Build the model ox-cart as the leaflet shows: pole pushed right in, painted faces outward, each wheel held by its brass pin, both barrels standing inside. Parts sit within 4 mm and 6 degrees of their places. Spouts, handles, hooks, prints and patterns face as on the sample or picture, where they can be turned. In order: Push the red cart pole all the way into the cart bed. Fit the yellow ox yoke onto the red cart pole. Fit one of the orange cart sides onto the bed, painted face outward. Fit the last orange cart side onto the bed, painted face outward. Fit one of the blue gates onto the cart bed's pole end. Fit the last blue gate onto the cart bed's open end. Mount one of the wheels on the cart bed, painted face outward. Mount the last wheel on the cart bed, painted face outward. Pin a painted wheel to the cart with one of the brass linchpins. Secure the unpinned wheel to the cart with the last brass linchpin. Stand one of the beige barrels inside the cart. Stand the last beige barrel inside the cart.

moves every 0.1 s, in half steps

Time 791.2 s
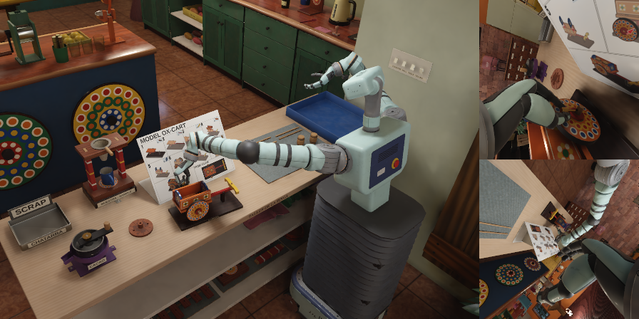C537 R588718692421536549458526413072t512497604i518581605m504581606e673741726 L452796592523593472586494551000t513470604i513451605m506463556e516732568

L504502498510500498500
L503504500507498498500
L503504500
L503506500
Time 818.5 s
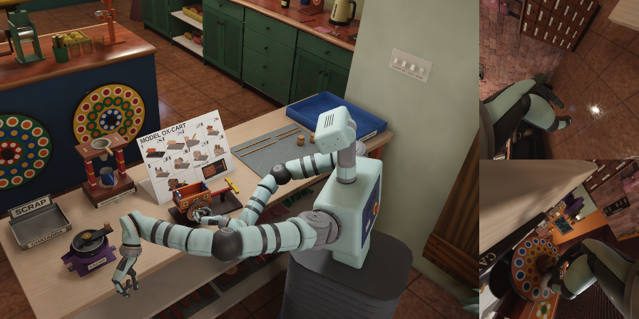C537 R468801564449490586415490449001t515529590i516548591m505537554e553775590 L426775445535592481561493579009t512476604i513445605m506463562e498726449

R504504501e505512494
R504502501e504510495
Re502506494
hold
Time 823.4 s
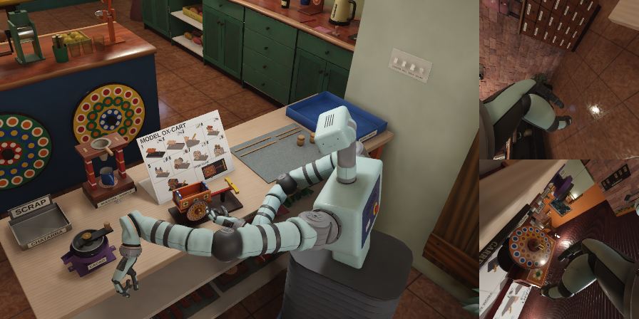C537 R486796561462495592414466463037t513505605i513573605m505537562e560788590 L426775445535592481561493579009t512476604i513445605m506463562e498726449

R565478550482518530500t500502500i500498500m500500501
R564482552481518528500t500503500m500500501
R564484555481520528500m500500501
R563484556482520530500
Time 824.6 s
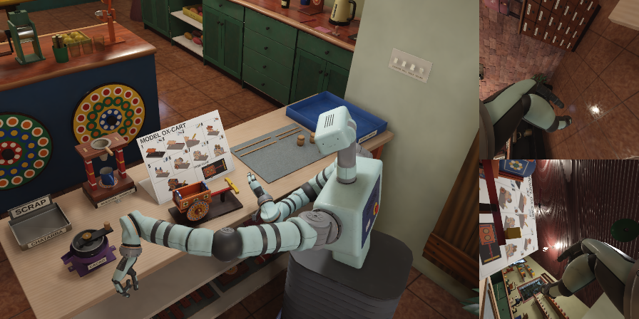C537 R526790599496525597450416520032t512508605i513570605m505537563e589811604 L427775445535592481561493579009t512476604i513445605m506463562e498726449

R555490562484518528500
R553492564482518530500
R552494565481518528500e549522489
R554492567482518527500e547520488
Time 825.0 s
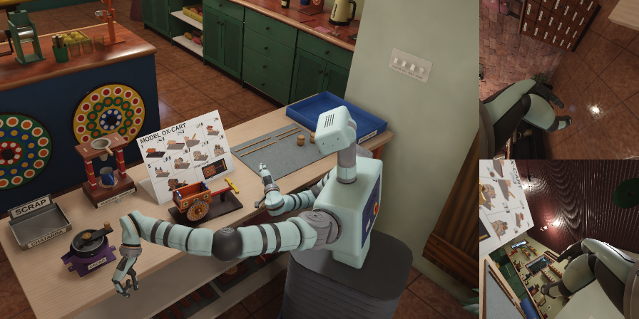C537 R537789613502539592472412538032t512508605i513570605m505537563e600816604 L426775445535592481561493579009t512476604i513445605m506463562e498726449

R554492567482518527500e542514494
R554494567482518527500e537512497
R552496568482518527500e534510497
R552496571481518528500e531508498
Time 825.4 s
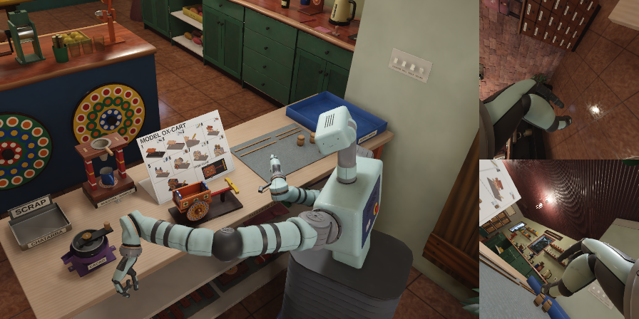C537 R547788626504550586493414550032t512508605i513570605m505537563e609819603 L427775445535592481561493579009t512476604i513445605m506463562e498726449

R552496571481518528500e528506498
R552496571481518528500e523506498
R553496574481516528500
R553498574482516527500
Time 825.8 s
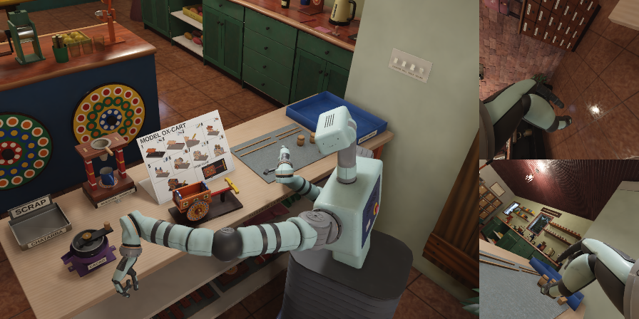C537 R560788644502565576521425563032t512508605i513570605m505537563e615820603 L427775445535592481561493579009t512476604i513445605m506463562e498726449

R551498575482518527500
R553500577482518527500e505498504
R552500578481516528500e501498508
R552500581481516528500e494496510
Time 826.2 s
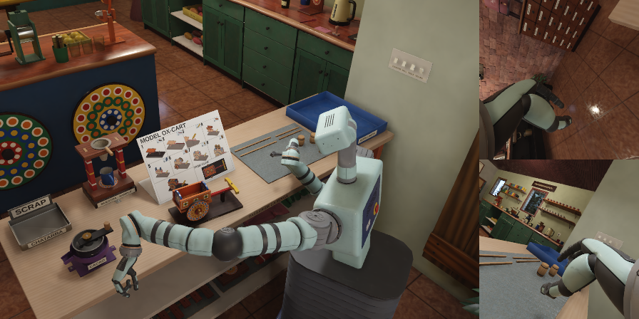C537 R571789661497575566544442569032t512508605i513570605m505537563e617820603 L427775445535592481561493579009t512476604i513445605m506463562e498726449

R552504584481518528500e490494512
R552504584482518527500e484492518
R552506587482516527500e481490523
R552508589481516528500e478486532
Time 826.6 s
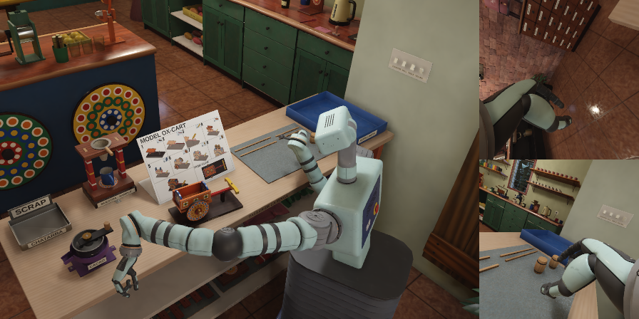C537 R582791679488583555563463569032t512508605i513570605m505537563e614818607 L427775445535592481561493579009t512476604i513445605m506463562e498726449

R550512593481518528500e479480540
R549516594482518527500e481478544
R547520596482516527500e485474548
R540526592484514525500e493472549
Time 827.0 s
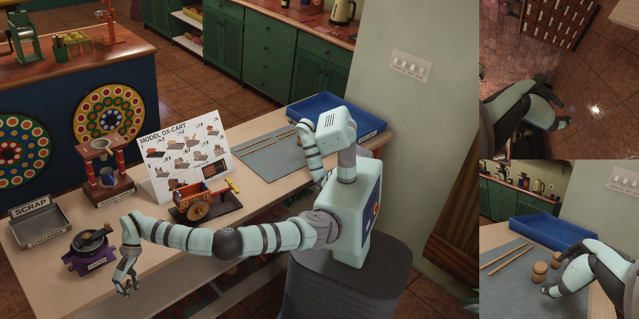C537 R590795697479586546575485564032t512508605i513570605m505537563e610814616 L427775445535592481561493579009t512476604i513445605m506463562e498726449

R528528572487512521500e496478539
R517528548491510516500e499486526
R508520528494506510500
R502512513498502506500
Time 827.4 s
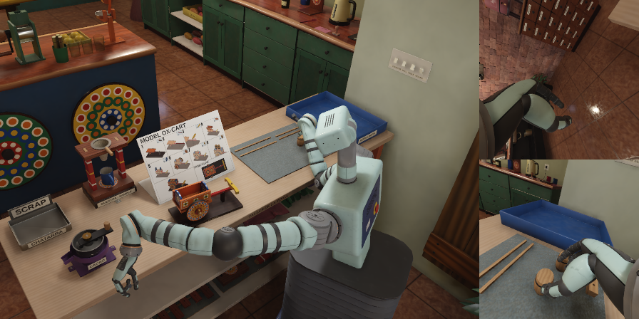C537 R594801709471587540581500559032t512508605i513570605m505537563e609810622 L427775445535592481561493579009t512476604i513445605m506463562e498726449

R502504504500502503500
hold
R500498500
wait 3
R501498498
hold
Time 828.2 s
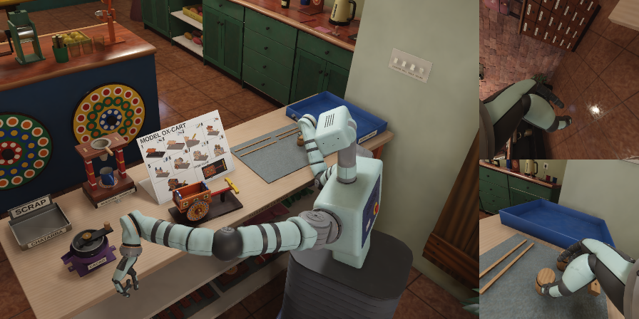C537 R594802709471587541581500558032t512508605i513570605m505537563e609810622 L427775445535592481561493579009t512476604i513445605m506463562e498726449

hold
R499508502
R496520505
R495524506
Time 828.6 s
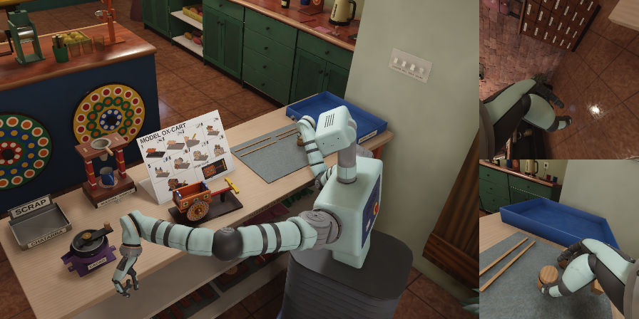C537 R593805710471587541581500558032t512508605i513570605m505537563e610811622 L427775445535592481561493579009t512476604i513445605m506463562e498726449

R496524505
R499518504
R500510503
hold
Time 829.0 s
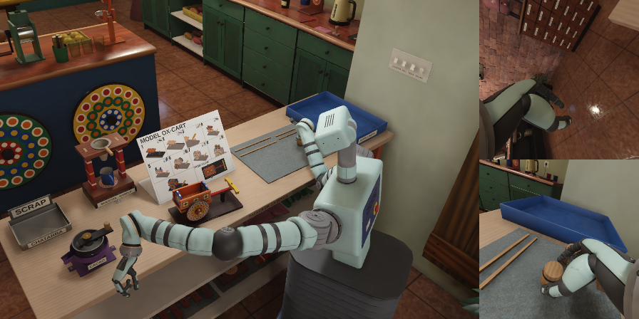C537 R592809711471587541581500558032t512508605i513570605m505537563e611811621 L427775445535592481561493579009t512476604i513445605m506463562e498726449

hold
Rt500502500i500497500
Rt500504500i500494500
Rt500504500
Rt500504500i500495500
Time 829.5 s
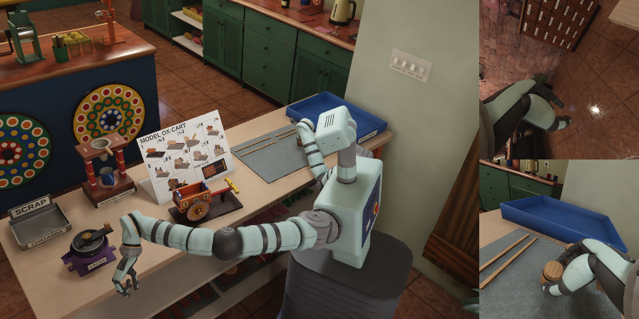C537 R592809711471587541581500558027t513511605i513566605m505537563e611811621 L427775445535592481561493579009t512476604i513445605m506463562e498726449

Rt500504500i500495500
Rt500504500
Rt500504500i500496500
Rt500505500i500496500
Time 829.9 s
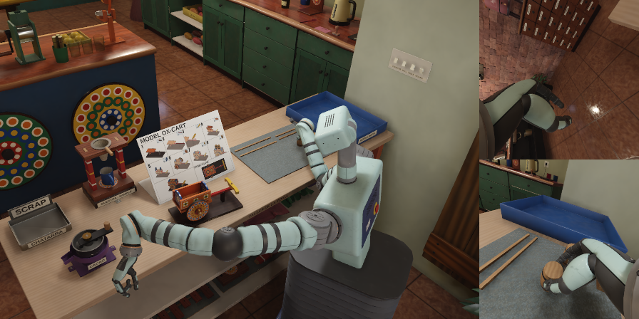C537 R592809711471587541581500558020t513516605i513561605m505536563e611811621 L427775445535592481561493579009t512476604i513445605m506463562e498726449

Rt500505500i500498500
Rt500503499
Rt500506499i501493499m500500498
Rm500500497
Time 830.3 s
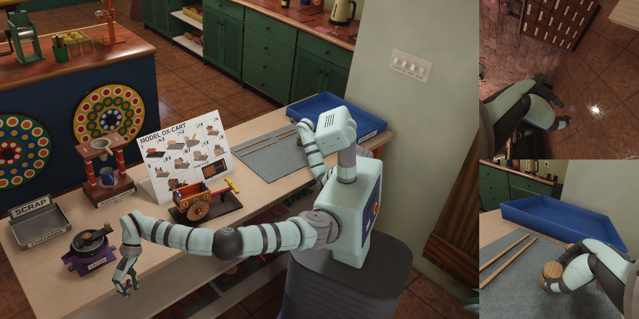C537 R592809711471587541581500558018t513517605i513560605m505537561e611811621 L427775445535592481561493579009t512476604i513445605m506463562e498726449

R502496501t500507499i501491499
R502488501m500500497
R501476498t501508499m500500497
R501470498
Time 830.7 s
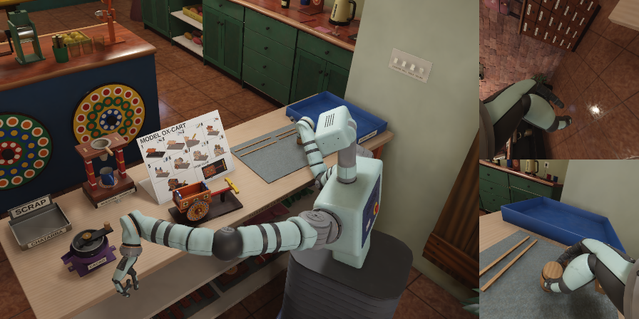C537 R592806711471587541581500558018t513517605i513559606m505537558e610811621 L427775445535592481561493579009t512476604i513445605m506463562e498726449

R503470500m500500497
R503476500
R503486500
Rm500501498e503496505
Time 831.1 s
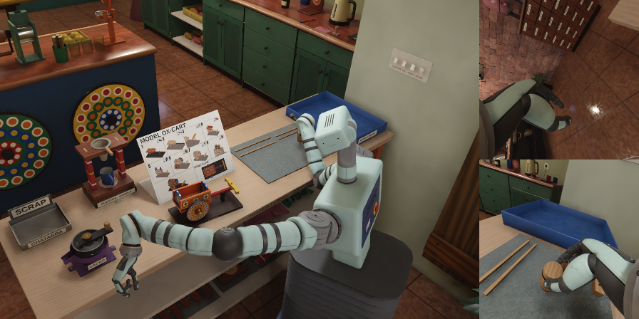C537 R592802711471586541581500558018t513517605i513560606m505537555e608809623 L427775445535592481561493579009t512476604i513445605m506463562e498726449

hold
hold
R501498498
R500494497500498500500
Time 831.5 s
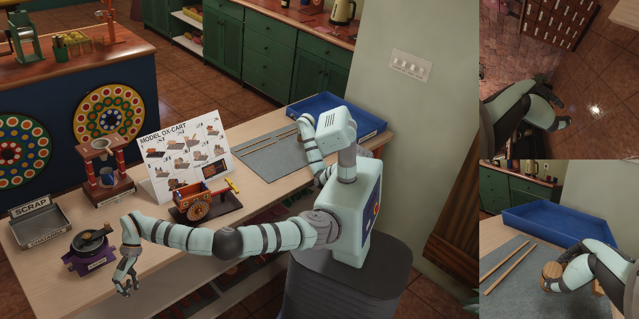C537 R592802711471586541581500558019t513517605i513560606m505538554e608809623 L427775445535592481561493579009t512476604i513445605m506463562e498726449

R495482493500492500500
R489468485499486502500
R467458464499476502500
R447454445500468500500e469502484
